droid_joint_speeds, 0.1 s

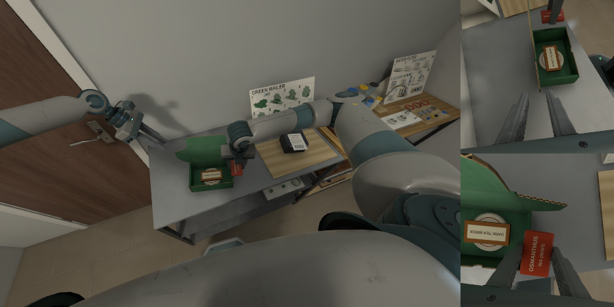R joints 72 36 -97 126 60 -87 103, 474 -136 118, 13 -3 -99, -18 -98 0, 51. L joints 86 47 -98 98 113 -60 -55, 597 157 222, -9 -52 -85, -99 13 3, 32. Torso joints 860. Base. Head -14 54. Camera 127 -18 735, 56 -14 -81, -25 -97 0

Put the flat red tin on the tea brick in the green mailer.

[0.00, -0.58, 0.05, -0.49, 0.08, -0.04, -0.03, 0.63, 0.00, 0.00, 0.00, 0.00, 0.00, 0.00, 0.00, 0.75, 0.001, 0.000, 0.000, 0.00, 0.00, 0.00]
